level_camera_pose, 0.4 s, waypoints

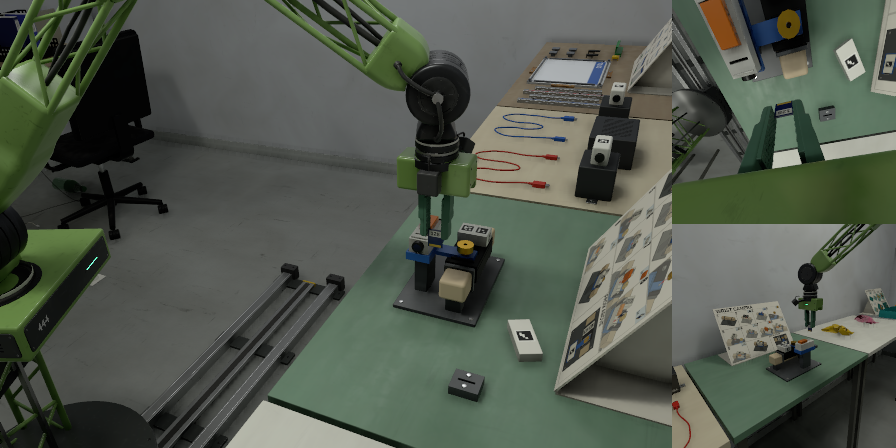R 129 480 798, 1 100 0, 89 -1 -45, 23. Base. Camera 648, -3 49 87, 100 6 0
R532620449501600500589499455023 B500500500

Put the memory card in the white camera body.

R530621467500600500589500455000
